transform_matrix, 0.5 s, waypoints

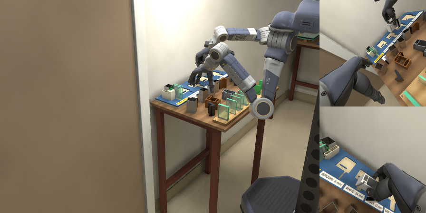R 593 46 128, -9 5 -99, 100 2 -8, 14, tips 15 26 124, 16 65 125, 6 44 63, -10 42 56, -22 41 51. L 388 339 178, 0 0 -100, -97 26 0, 96, tips 15 12 123, 21 -106 124, 4 -106 125, -13 -107 122, -28 -104 102. Base. Camera -464 1627 880, 59 -66 -46, -76 -65 -3
right matrix: -0.015 0.996 -0.085 0.593 0.998 0.020 0.054 0.046 0.055 -0.084 -0.995 0.128; gripper: 0.014; thumb: 0.015 0.026 0.124; index: 0.016 0.065 0.125; middle: 0.006 0.044 0.063; ring: -0.010 0.042 0.056; little: -0.022 0.041 0.051
left matrix: -0.256 -0.967 -0.003 0.388 -0.967 0.256 -0.005 0.339 0.005 0.002 -1.000 0.178; gripper: 0.096; thumb: 0.015 0.012 0.123; index: 0.021 -0.106 0.124; middle: 0.004 -0.106 0.125; ring: -0.013 -0.107 0.122; little: -0.028 -0.104 0.102
base: 0.000 0.000 0.000

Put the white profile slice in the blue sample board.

right matrix: -0.003 0.995 -0.099 0.655 0.998 0.010 0.067 0.058 0.067 -0.098 -0.993 0.083; gripper: 0.001; thumb: 0.017 0.043 0.119; index: 0.018 0.048 0.120; middle: 0.006 0.045 0.062; ring: -0.010 0.043 0.056; little: -0.021 0.042 0.051
left matrix: -0.256 -0.967 -0.003 0.388 -0.967 0.256 -0.005 0.339 0.006 0.002 -1.000 0.178
